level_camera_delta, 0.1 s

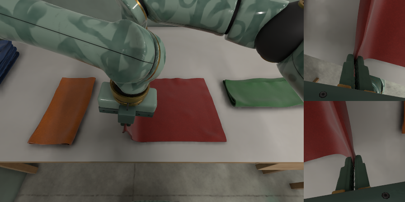R -75 320 387, -20 96 19, -98 -19 -4, 4. L -68 327 170, -20 98 1, 98 20 0, 4. Base. Head 0 54. Camera 1226, 0 81 58, 100 0 0

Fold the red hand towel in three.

R530492500500498507498 L526493501500500506499 B500500500 E500501
